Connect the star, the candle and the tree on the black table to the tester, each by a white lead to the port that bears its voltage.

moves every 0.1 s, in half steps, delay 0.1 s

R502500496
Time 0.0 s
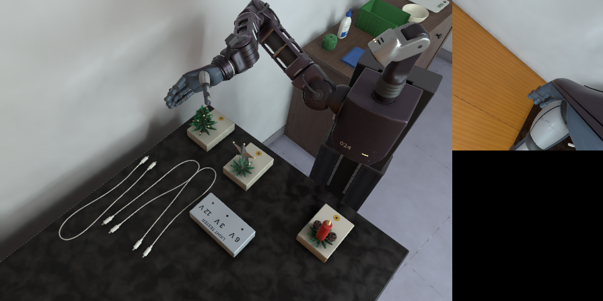C555 R481650386478507403405519523081t513490603i518589604m503590605r489590602l476588586e527663485

Rm500499500
Ri498500500m500484499r500491501l500498501
Ri496500500m500463488r500464495l502480506
Ri496500500m501453468r502446473l505455497
Ri497500500m502465463r502457456l506449473
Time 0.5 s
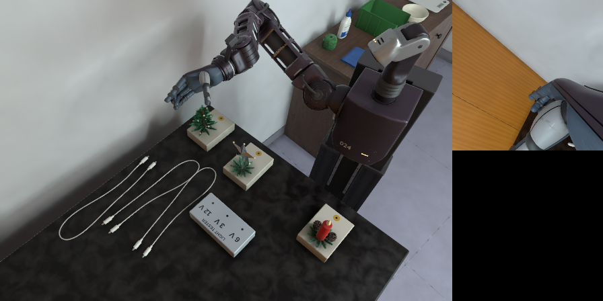C555 R481650386478507403405520523068t513490603i514589604m504552592r490553596l478565591e527663485

Rl503468461
Rm501496489l502490471
Rm500499494l500500486
Rr500500496
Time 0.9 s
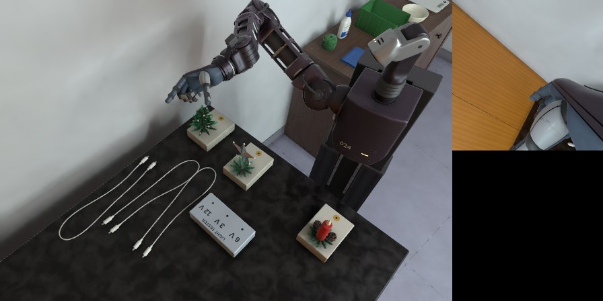C555 R481650386478507403405520523061t513489603i513589604m505536565r491533559l482532553e527663485

R502494498m500500497r500501497l500501498
R502484498r500501497l500500499e500488502
R502470498e500472502
R502458496e500458500
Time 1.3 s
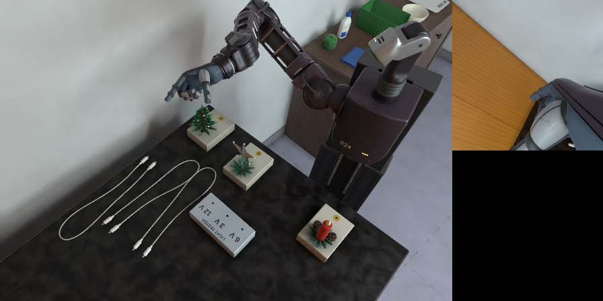C555 R481647386478507403405519523061t513489603i513589604m505536563r491534556l482533551e527660485

R502448496e502452500
R502444496e502450498
R502448498e500454500
R502456498e500458502
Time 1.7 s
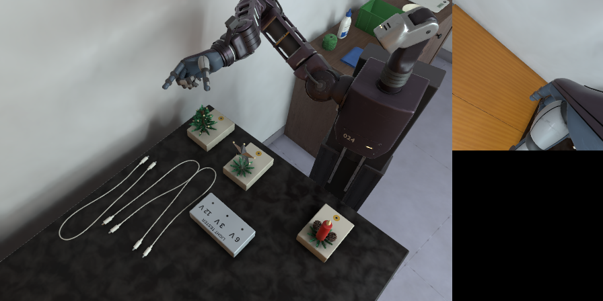C555 R481635386478507403405520523061t513489603i513589604m505536563r491534556l482533550e527650484

R500454498e500456500
R500458496e498458500
R502456496e498458500
R502456496e498458500
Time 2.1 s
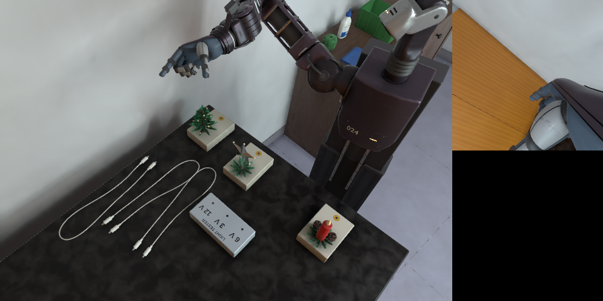C555 R481626386478507403405520523061t513489603i513589604m505536563r491534556l482533550e527641484

R502452496e500456500
R502454496e500458500
R502460498e500462502
R502468498e498466504
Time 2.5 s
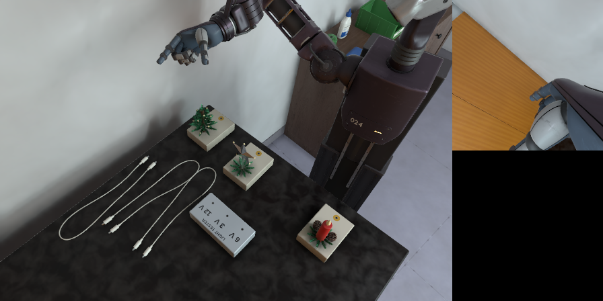C555 R481618386478507403405519523061t513489603i513589604m505536563r491534556l482533550e527632484

Re496482504
R502494496
hold
hold
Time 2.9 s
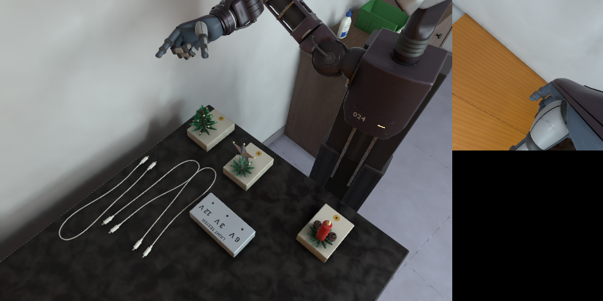C555 R481616386478507403405520523061t513489603i513589604m505536563r491534556l482533550e527630485

hold
hold
R498504498498500496500
R484518497488502479500e492512499
R462542496472502453500e482526496
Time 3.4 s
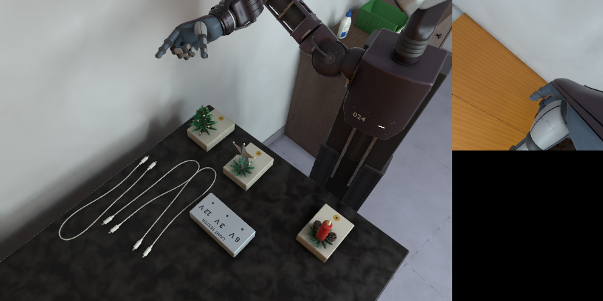C555 R480618386478505403406526523061t513489603i513589604m505536563r491534556l482533550e526630484

R438574494457506424500e469544491
R423608489441512396500e457562484
R416642478430518371500
R421670464425526354500
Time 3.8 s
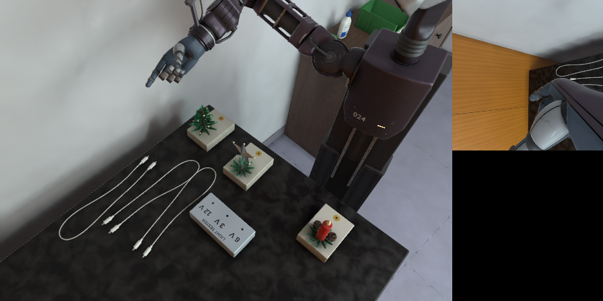C555 R463642384463483409457590501061t513489603i513589604m505536563r491534556l482533550e518642482

R436692452426536342500e446586453
R457708440433544335500e449588441
R482708430443550336500e454586431
R503700428454554345500e461578428
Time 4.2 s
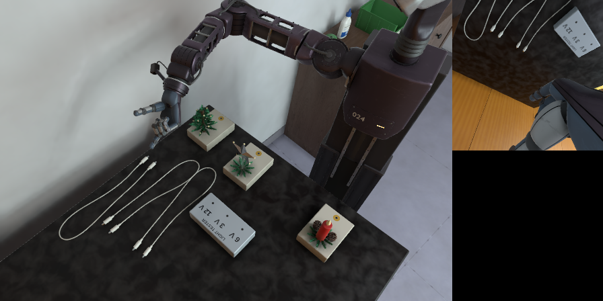C555 R454679374431503428546579460061t513489603i513589604m505536563r491534556l482533550e508659470

R521678430467552360500e470562431
R532652437477548379500e476550431
R533620449487542402500e484542440
R530590463495532427500e490528455
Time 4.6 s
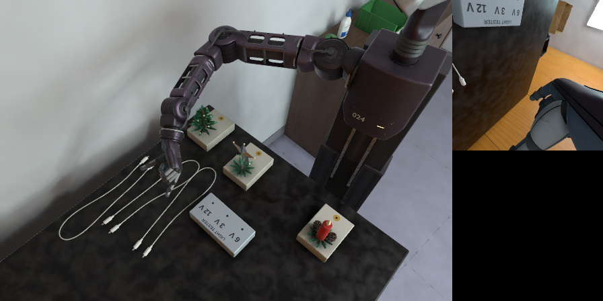C555 R459714361436557449567510427061t513489603i513589604m505536563r491534556l482533550e503671457

R520556478498522456500
R511522491500510482500
R506504499
R504498500500500500500
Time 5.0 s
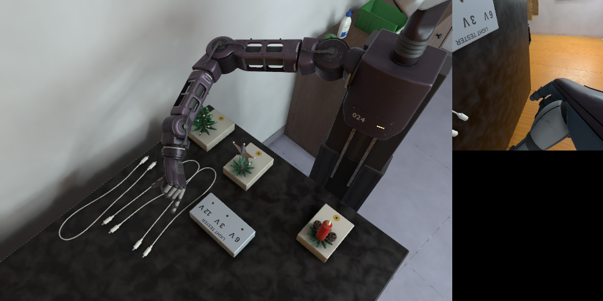C555 R460720359441565453563500422061t513489603i513589604m505536563r491534556l482533550e502673452

hold
hold
R504498498
hold
B500496503
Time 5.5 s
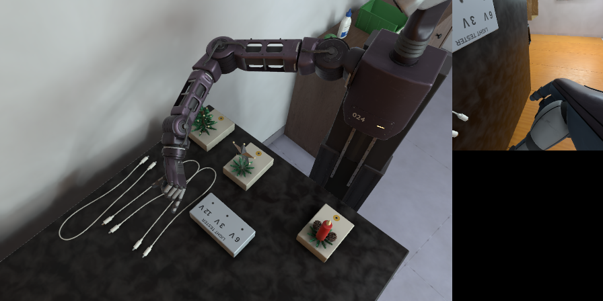C555 R460720359441565452563500422061t513489603i513589604m505536563r491534556l482533550e502673452

B499488510
B499478520
B498467530
B498459537
